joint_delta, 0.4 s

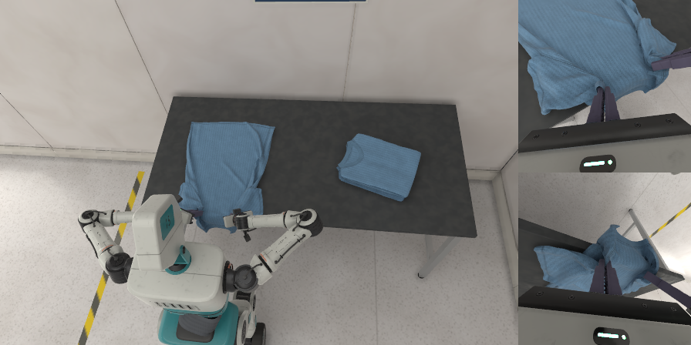R joints 99 47 -122 132 -140 48 -94, 428 -90 833, 46 36 -81, -39 90 18, 3. L joints 72 50 -92 131 -137 61 69, 431 78 832, 46 -37 -81, -40 -90 18, 4. Torso joints 315. Base. Camera -326 -461 2553, 50 14 -86, 11 -99 -9

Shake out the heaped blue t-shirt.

R499499500498500499500510 L500499500498499501500508 B500500500
